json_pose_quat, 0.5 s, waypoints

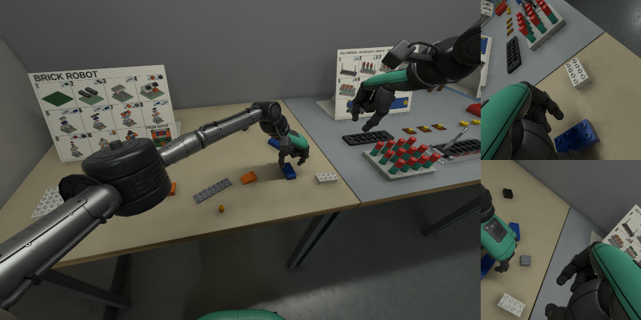R 488 -308 242, 0 -1 -100, 100 10 0, 15, tips 15 25 125, 15 68 125, 6 44 75, -10 40 67, -22 39 60. L 538 -189 49, -2 0 -100, -16 99 0, 28, tips 15 -17 124, 15 -77 125, 6 -43 74, -10 -40 66, -21 -39 60. Base. Head -2 40. Camera 124 -4 485, 71 -3 -71, -4 -100 0
{"right": {"position": [0.488, -0.308, 0.242], "rotation": [0.002, 0.672, 0.741, -0.003], "gripper": 0.015, "thumb": [0.015, 0.025, 0.125], "index": [0.015, 0.068, 0.125], "middle": [0.006, 0.044, 0.075], "ring": [-0.010, 0.040, 0.067], "little": [-0.022, 0.039, 0.060]}, "left": {"position": [0.538, -0.189, 0.049], "rotation": [0.009, 0.082, -0.997, 0.001], "gripper": 0.028, "thumb": [0.015, -0.017, 0.124], "index": [0.015, -0.077, 0.125], "middle": [0.006, -0.043, 0.074], "ring": [-0.010, -0.040, 0.066], "little": [-0.021, -0.039, 0.060]}, "base": [0.000, 0.000, 0.000], "head": [-0.037, 0.694]}

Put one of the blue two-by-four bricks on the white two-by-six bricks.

{"right": {"position": [0.488, -0.307, 0.242], "gripper": 0.016, "thumb": [0.014, 0.025, 0.125], "index": [0.014, 0.068, 0.125], "middle": [0.006, 0.043, 0.074], "little": [-0.021, 0.039, 0.060]}, "left": {"position": [0.541, -0.185, 0.019], "rotation": [0.002, 0.081, -0.997, 0.004], "middle": [0.006, -0.044, 0.074]}}
